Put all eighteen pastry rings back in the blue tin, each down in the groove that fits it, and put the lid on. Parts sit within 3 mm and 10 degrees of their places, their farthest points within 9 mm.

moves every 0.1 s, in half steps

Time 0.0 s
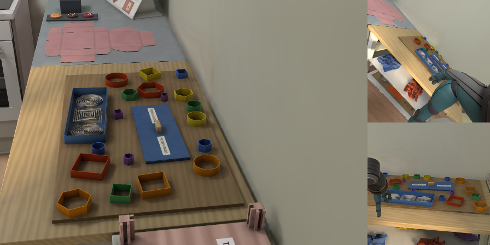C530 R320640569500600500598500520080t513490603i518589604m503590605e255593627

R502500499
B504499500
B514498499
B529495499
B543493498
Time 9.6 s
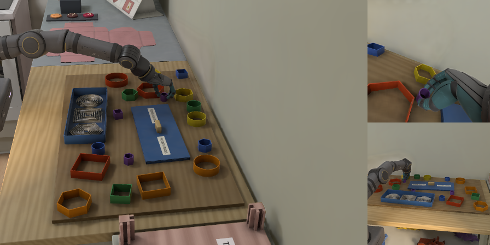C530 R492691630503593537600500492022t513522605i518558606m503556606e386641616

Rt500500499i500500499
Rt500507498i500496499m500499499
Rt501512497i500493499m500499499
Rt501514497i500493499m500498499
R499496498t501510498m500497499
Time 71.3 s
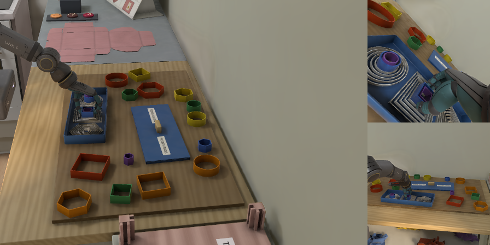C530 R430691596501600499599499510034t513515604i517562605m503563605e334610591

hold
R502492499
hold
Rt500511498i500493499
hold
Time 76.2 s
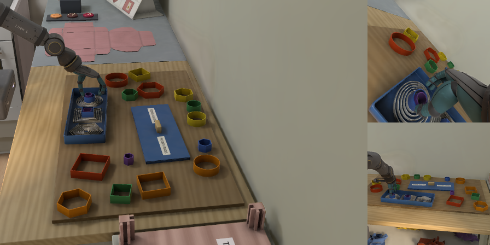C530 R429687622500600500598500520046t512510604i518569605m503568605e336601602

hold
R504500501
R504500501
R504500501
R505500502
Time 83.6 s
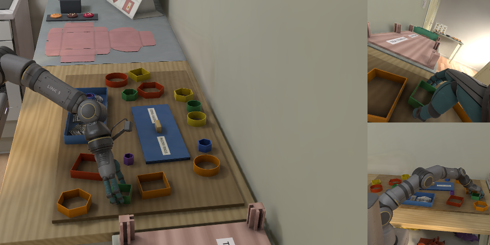C530 R471692491538593500499500400059t512503604i518576605m503575605e382633552

hold
hold
hold
hold
R498498501
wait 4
Rt500506500i500495500m500495500
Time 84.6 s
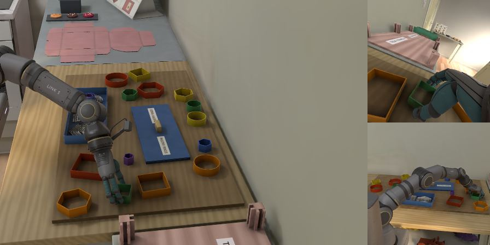C530 R470692491538593500499500400059t512503604i518576605m503575605e382633552

hold
Ri500495500m500495500
Rt500505500i500495500m500495500
Rt500505500i500495500m500495500
Rt501500500i500495500m501500500
Rt501504500i500499500m501500500
Rt501509500i500497500m500499500
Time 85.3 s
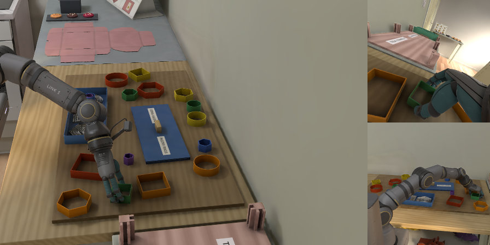C530 R470692491538593500499500400049t513508604i518569605m504570605e382633552

Rt500513499i500495500m500497500
Ri500494499
R500492500i500492499m500495499
R500482500
R501466502
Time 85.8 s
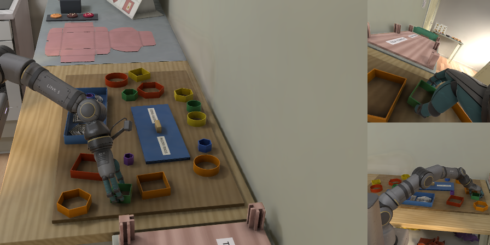C530 R470691491538593500499500400047t512510605i518569605m504570605e382632552

R499450504
R493444522
R481446549500498500500
R470456583500496500500
R458464608
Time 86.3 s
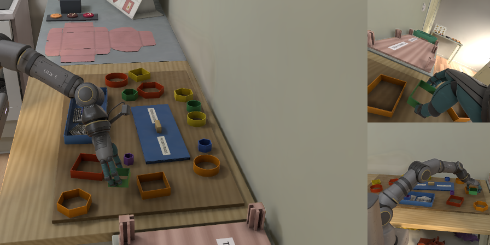C530 R468681497538593500500500400047t512510604i518569605m504569605e378622555

R451474624500496500500e447402561
R446480629501496502500
R446486629501494502500
R447488631501494502500
R447492631
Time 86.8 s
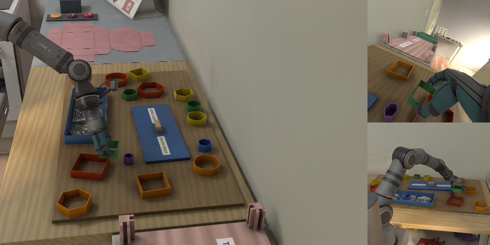C530 R458677523538592501503500400047t512510604i518569605m504569605e367604568

R448494633501496502500
R449496633501494502500
R449498633
R449500633501494502500
R449502633
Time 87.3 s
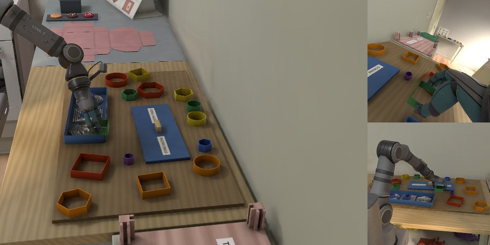C530 R447676551538593502507500400046t512510604i518569605m504569605e356596579

R449504633500494500500
R449506631
R449508631500494500500
R449512631
R452516621503494501500
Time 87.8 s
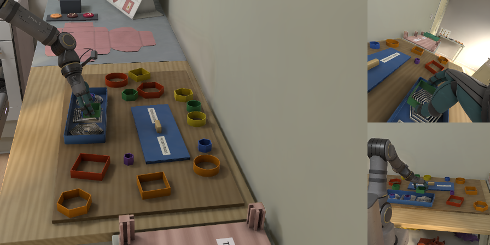C530 R436677578538592503510499401046t512510604i518569605m504569605e349593585

R457518611
R465522587
R477522561501498502500
R487520534
hold
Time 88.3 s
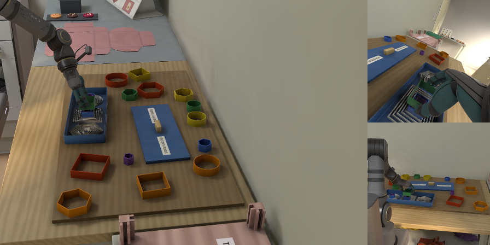C530 R429681595537593505512500401046t512510604i518569605m504569605e350594589

hold
hold
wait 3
R503500497
hold
hold
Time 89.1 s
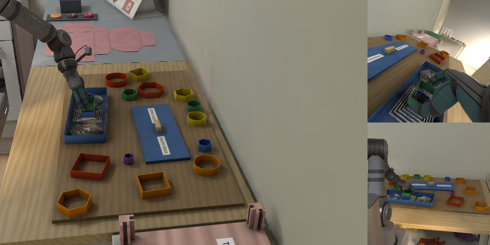C530 R429682596537593505513500401046t512510604i518569605m504569605e350594589

hold
R502500499
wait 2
R500502500
R500506500
R500510500
R502512499
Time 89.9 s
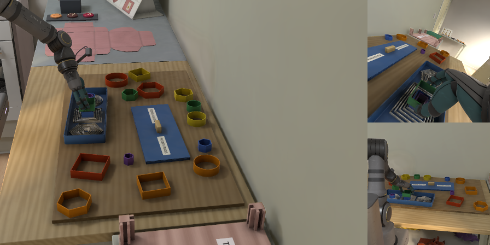C530 R429683596537593505513500401046t512510604i518569605m504569605e351594589

R502512499e511504494
R499514498
R499514498
R499514498
R502512499
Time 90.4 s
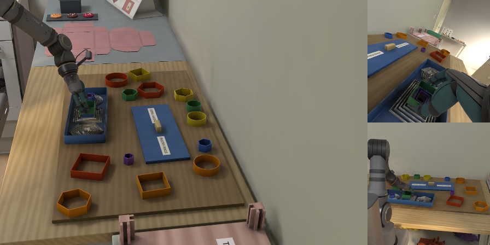C530 R429686596537593505513500401046t512510604i518569605m504569605e353595589

R502512499
R502512499
R500514500
R500514500
R500514500
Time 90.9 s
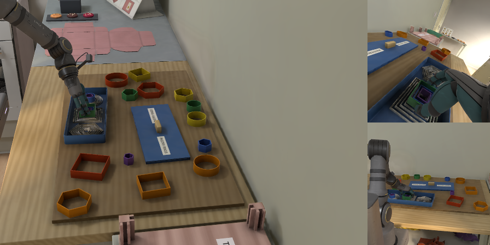C530 R429689596537593505513500401046t512510604i518569605m504569605e355596589

R501512497
R501512497
hold
R500506500
hold
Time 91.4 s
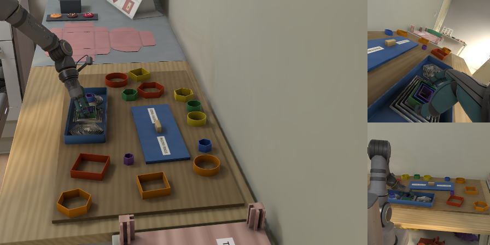C530 R429691596537593505513500401046t512510604i518569605m504569605e356596589

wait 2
R501498497t500506500i499496500m500498500
Rt499500500i499500500m500499500
R502496499t500499500i500501500m500501500
Rt500499500i501502500m500502500
R500496500t500498500i501502500m500503500
R500496500t500497500i500503500m500503500
R499488498t500492500i500508500m500508500
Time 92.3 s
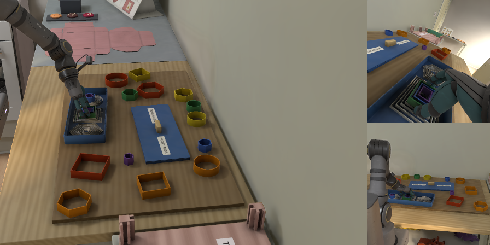C530 R429690596537593505513500401052t512507605i518572605m503572605e356596589

R502478499t500489500i500511500m500510500
R503462503500496500500
R506452511498490501500i499504500
R511450526496480501500
R519456542492468503500
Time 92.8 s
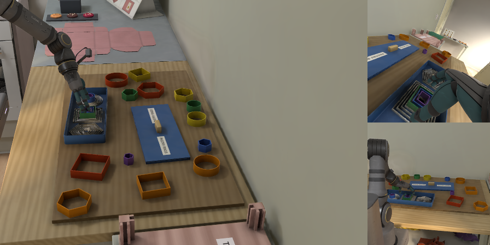C530 R430684597537593506515500401073t512496605i518582605m503582605e351594589

R526468556491460503500
R530474561491454503500
R531482563491454503500
R532484565491452503500
R530488566491452503500
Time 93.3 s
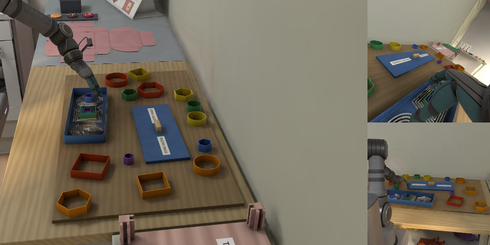C530 R436678610532594510546494411073t512496605i517582605m503582605e351594590

R532488565491452503500
R531490563491452503500
R531492563491452503500
R532494565491452503500
R530494566491452505500
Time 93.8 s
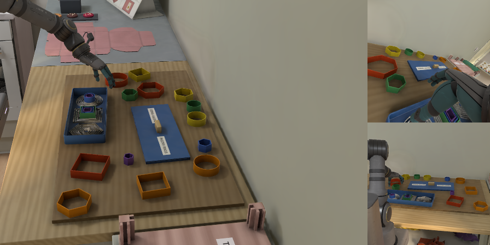C530 R442676624525596513573490433073t512496605i517582605m503582605e355596591

R530494566491452505500
R532494565491452503500
R532496565491452503500
R532498565491452503500
R530498566491452503500
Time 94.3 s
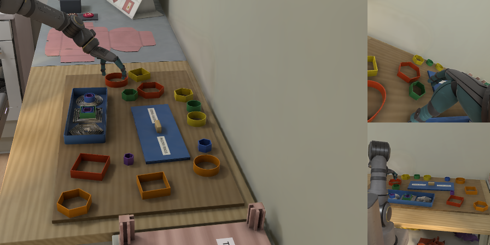C530 R448675638517598513592489462073t512496605i517582605m503582605e361599593

R532498565492452503500
R530500566491452503500
R531500563491452505500e548532498
R530502566491452505500e551538499
R531502563491452503500e552542498
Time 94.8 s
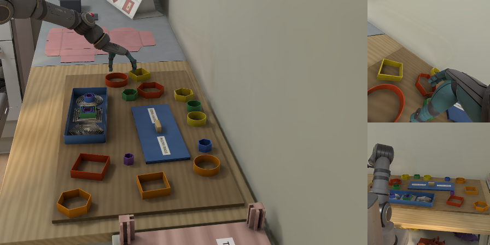C530 R454675651510599511599491496073t512496605i517582605m503582605e369605593

R530502566492452503500
R530504566492452503500
R530504566491452503500
R530506568491452503500
R530508568491452503500
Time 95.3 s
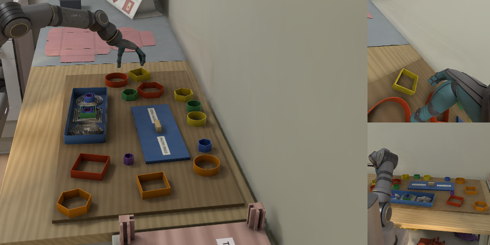C530 R459676665504600506595494530073t512496605i517582605m503582605e380616596

R530510566491452503500
R527514558492456503500
R524518551492462503500
R519520536494472502500
R512520523496480501500
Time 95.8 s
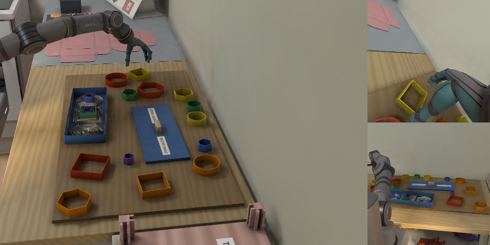C530 R465679677500600501582500557073t512496605i517582605m503582605e386634607

R506514511
R503506503
hold
hold
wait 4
R499496498
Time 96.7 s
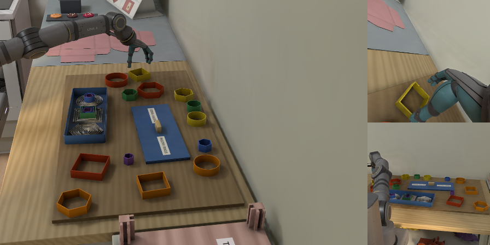C530 R466681679500600500579500561073t512496605i517582605m503582605e386639610

hold
hold
hold
R499506498
R499516498
R499528498
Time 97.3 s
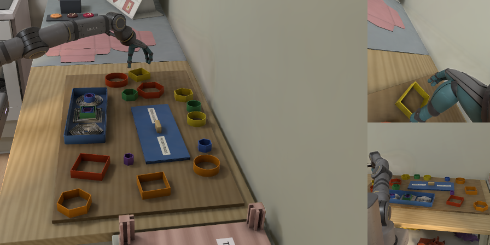C530 R465682679500600500579500561073t512496605i517582605m503582605e386638610

R501536497
R501538497
R501536497
R499528498
R499524498
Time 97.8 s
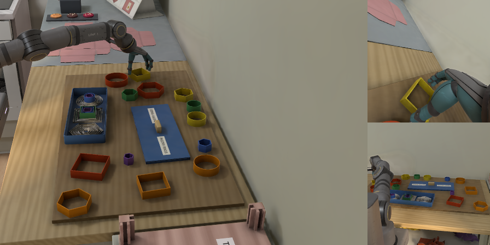C530 R466689679500600500579500561073t512496605i517582605m503582605e387640609

hold
hold
hold
hold
Rt500505500i500495500m500495500
hold
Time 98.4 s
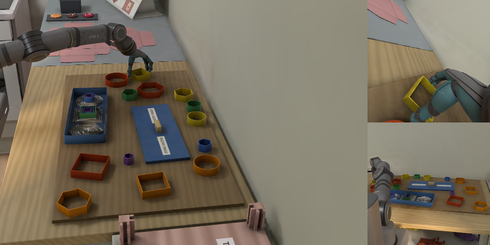C530 R465691679500600500579500561072t512497605i517581605m503581605e387640608

Rm500495500
Rt500504500i500495500m500495500
Rt500504500i500495500m500495500
Rt500504500i500495500m500495500
Rt500502500i500499500m500499500
Rt500506500i500497500
Rt500511501i500495501m500498500
Rt501512501i500494501m500497500
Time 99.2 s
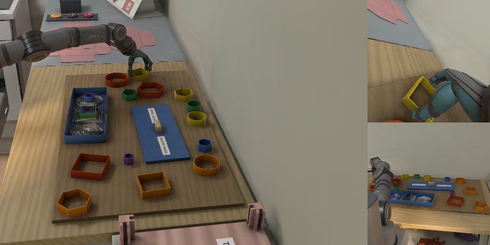C530 R465691679500600500579500561060t512502604i517575605m503575605e387640608

R499492498t501512500i500492500m500495500
R499482498
R499466496
R498450494
R492440477500504500500
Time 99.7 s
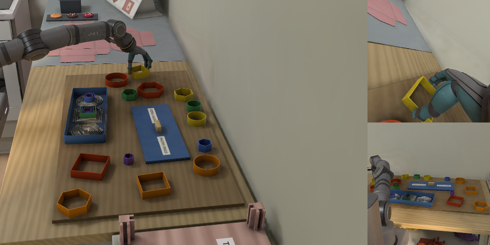C530 R465687678500600500579500561059t513503605i517574605m503574605e387639608

R480442450500508500500
R466450417500514500500e487398398
R454462389500520500500
R447472375500522500500
R443480370501524502500
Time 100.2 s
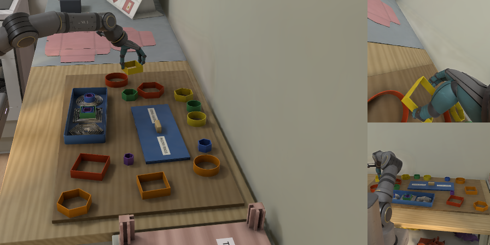C530 R459677663501600500585499553059t513503605i517574605m503574605e383619591

R442488368501524502500
R442492368499526503500
R442496368499524503500
R442498368499524503500e409436452
R442500368501524502500e406444461
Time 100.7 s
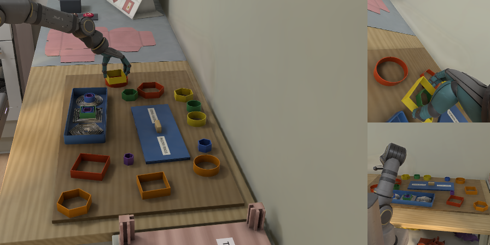C530 R447676636500600500593499537059t513503605i517574605m503574605e366602577

R442502368500524500500e404450475
R443506370500524500500
R445510369498524501500
R448516376499524503500
R454520389499522503500
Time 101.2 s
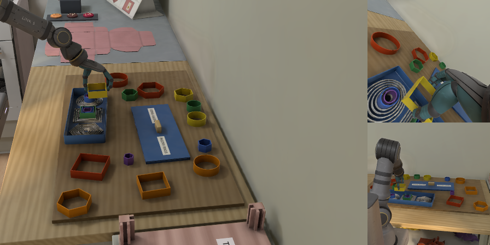C530 R435677609501600500598499521059t513503605i517574605m503574605e346593575

R462524412499516503500
R476526438500512500500
R487520464
R495512485t499512500
R498504494
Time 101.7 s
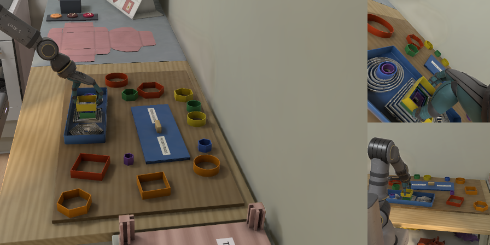C530 R430682596501600500599499513059t513503605i517574605m503574605e340591577

hold
hold
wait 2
R502500499
R502502499
hold
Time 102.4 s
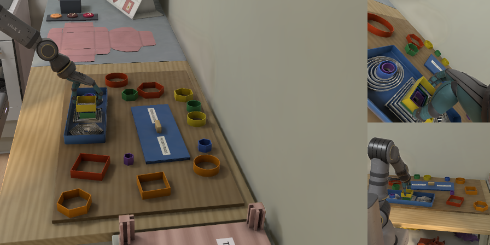C530 R430682596501600500599499513059t512503604i517574605m503574606e340591577

Rt501512500m500496499
R502500499
hold
hold
hold
R502502499
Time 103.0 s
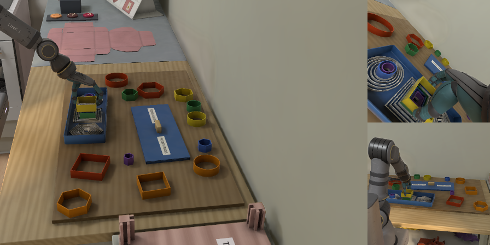C530 R430682596501600500599499513059t512503604i517574605m503574605e341591576

R502506499
R502510499
R502512499
R502512499500502500500
R502512499
